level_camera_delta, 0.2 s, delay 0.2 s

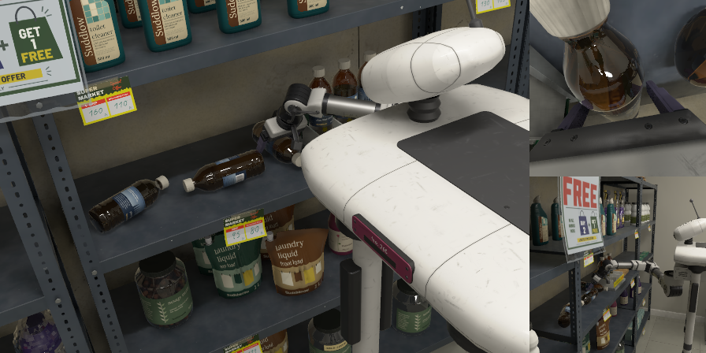R -50 860 1509, -31 82 48, -86 -4 -50, 96. Base. Camera 1881, -5 54 84, 100 10 0

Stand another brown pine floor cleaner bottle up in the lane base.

R500499500500500500454 B500500500
